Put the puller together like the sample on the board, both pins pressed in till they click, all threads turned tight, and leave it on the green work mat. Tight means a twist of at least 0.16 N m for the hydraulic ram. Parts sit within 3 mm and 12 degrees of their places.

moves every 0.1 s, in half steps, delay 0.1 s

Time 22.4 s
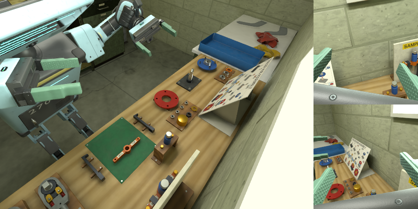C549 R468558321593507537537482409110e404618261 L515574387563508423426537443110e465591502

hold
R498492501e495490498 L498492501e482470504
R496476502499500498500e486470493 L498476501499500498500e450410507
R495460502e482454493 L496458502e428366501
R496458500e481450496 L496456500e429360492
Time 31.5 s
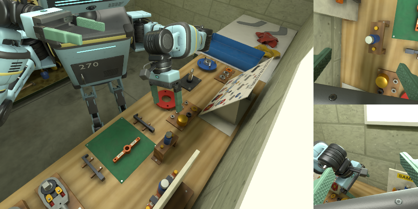C549 R470549348598507482484482403110e380607332 L521611347521589460442545568110e558584424

R499506497500498500460 L501500498502500501460
R500520493499494504460 L502502497503500502460
R500542486500490507460 L502506494507500504460
R499568477499484512460 L503512488511500505472
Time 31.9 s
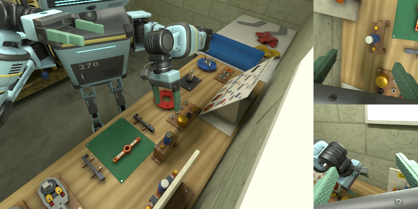C549 R470552347599509485487481403083e378611333 L521612346520590461441543569079e557585423

R497588469499478516466 L506514485514502507500
R496598466500474517500 L505516482516500508500
R496602466499474519500 L507516483516500508500
R496604466499474519500 L506516485516500508500
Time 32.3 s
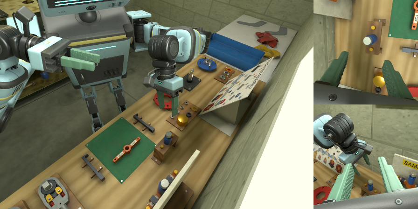C549 R470571340598520502506481402042e370624335 L522615343515595472439531573058e555586419

R496604466498474518500 L506514485516500508500
R496604466498474518500 L507514483516500508500
R495602465499474519500 L507514483516500508500
R495602465499474519500 L507514483516500508500
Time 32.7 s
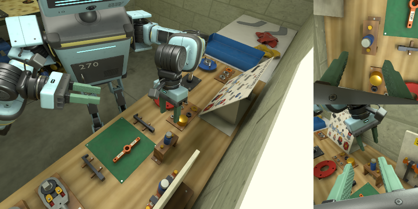C549 R469595333592533521528482406042e367632338 L523618339508598484437518576058e550587414

R495602465499472519500 L507514483516500508500
R495602465499474519500 L507516483516500508500
R495602465498474518500 L505518486514500507500
R493602464498474518500 L502520489509500504500
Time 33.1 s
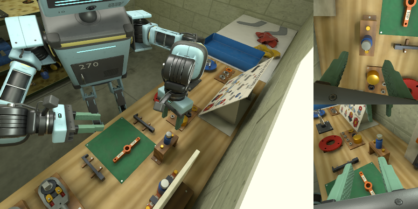C549 R467617325580546538548487413042e370635339 L525621335502600496437504577058e545588408

R493602464499474519500 L502522494506500502500
R493600464499474519500 L502526497
R494598467498476518500 L503530499
R497598472498478518500 L502530501
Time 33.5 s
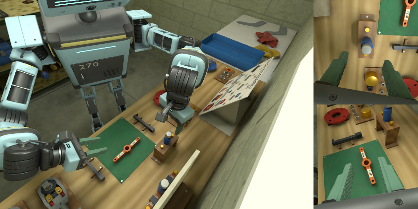C549 R466640317564556553566494425042e379633339 L525627334500600500437500577058e544590407

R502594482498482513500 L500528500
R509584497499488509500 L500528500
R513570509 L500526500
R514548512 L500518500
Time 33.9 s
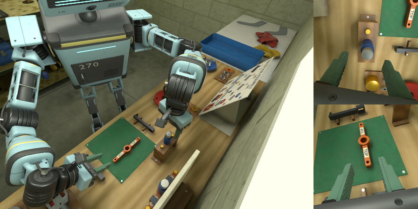C549 R467660315552561560575500434042e387634340 L525633334500600500437500577058e545593407

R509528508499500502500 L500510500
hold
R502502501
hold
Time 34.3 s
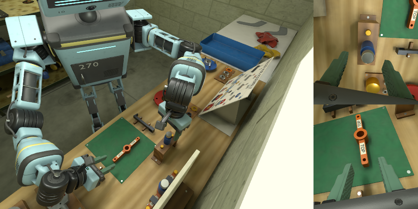C549 R468665316552562559575500434042e388635340 L525635334500600500437500577058e545594407

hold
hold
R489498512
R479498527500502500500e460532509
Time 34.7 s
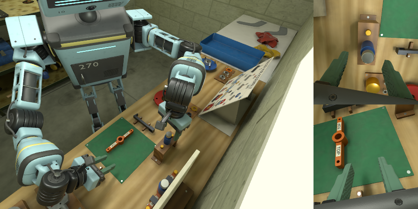C549 R468665317552562559575500434042e386636341 L525635334500600500437500577058e545594407

R466500542 Le500494500
R460504552500504500500
R468504544
R480508530
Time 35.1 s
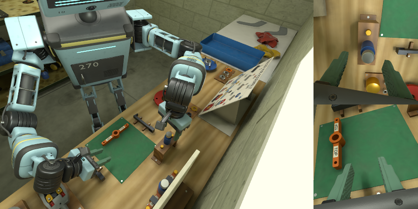C549 R461665326553562558573500432042e373644344 L525635334500600500437500577058e545593407

R491504513
hold
hold
R493498507
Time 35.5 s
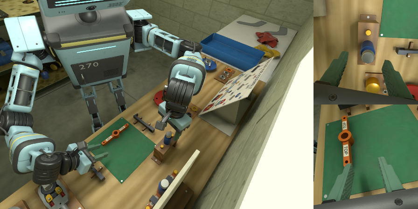C549 R459666329553562558573500432042e371645345 L525635334500600500437500577058e545593407

R485496519
R478496529
R475498534
R478502529
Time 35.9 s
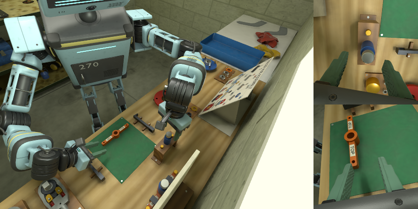C549 R455665334553562558574500432042e365647347 L525635334500600500437500577058e545593407

R487506520
R493504510
hold
hold
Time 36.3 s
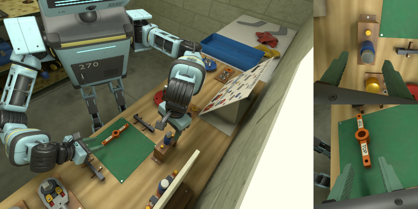C549 R453666337553561558574500432042e362648348 L525635334500600500437500577058e545593407

R503506502 L498510503
R509512508 L498522506
R516518516 L500536507
R521522522 L499544504
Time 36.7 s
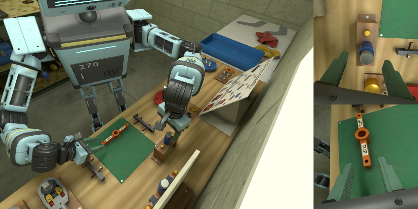C549 R454668339553562558574500432042e363650349 L525638335500600500437500577058e546596408

R524526526498500499500 L501546503
R522526525 L502542501
R518520517 L500532500
R512514511 L498522499
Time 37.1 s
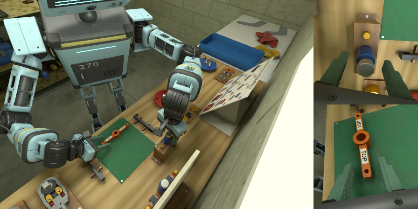C549 R459673344553562558574500432042e365653351 L525648336500600500437500577058e547600409

R505508506
L500502500
hold
R498498499500500500460 L500500500500500500460
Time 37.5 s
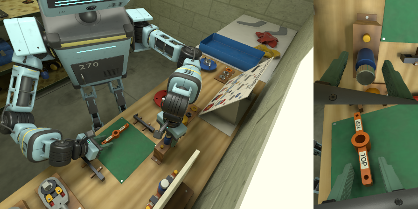C549 R460674345553562558574499432042e365653351 L525650335500600500437500577058e547601409

R498500499500500500460 L500500500500500500460
R500500500500500500465 L500500500500500500460
L500500500500500500464
hold
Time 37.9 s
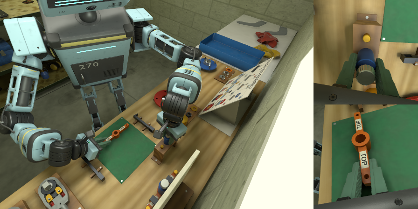C549 R460674345553562558574500432014e365653351 L525650335500600500437500577030e547601409

hold
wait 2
R500492500 L500492500500498500500
R503484499 L500484500500494500500
R508474498 L500464500500480500500
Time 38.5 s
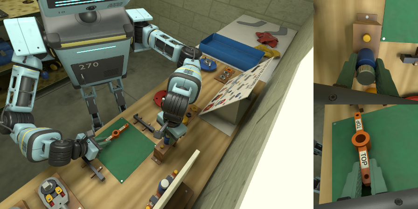C549 R460673345553562557574500432014e365653351 L525649335500600500435500576030e547600409

R514470500501498498500 L500450500500464500500
R524470497 L497440501500446500500
R535476495501498498500 L499438502500432500500
R541480494 L500440500500426500500
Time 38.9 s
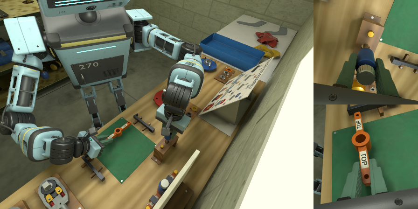C549 R465667344553562558575499433014e371650348 L525637335500600500411500546030e546595408

R542482495501498498500 L500446500500424500500
R541482494 L492454504500424500500
R537484496501498498500 L484462506500424500500
R528488497 L468478512500424500500
